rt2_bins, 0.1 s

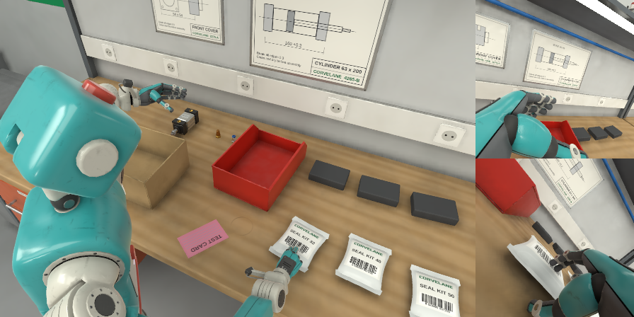R 433 20 24, 38 41 -83, 68 48 55, 44, tips 10 4 82, 15 58 83, 4 58 83, -7 27 44, -14 26 39. L 238 329 362, 78 -55 -30, -61 -78 -15, 62, tips 10 5 82, 14 -67 83, 3 -66 83, -8 -67 80, -19 -67 69. Camera 175 -374 777, 22 72 -66, 95 -30 -1

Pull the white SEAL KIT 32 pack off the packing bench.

0 129 128 127 128 128 128 115 128 128 128 128 128 128 128 128 128 128 128 128 128 128 128 132 125 123 138 132 120 42 128 123 129 128 130 129 128 128 128 128 128 128 128 128 128
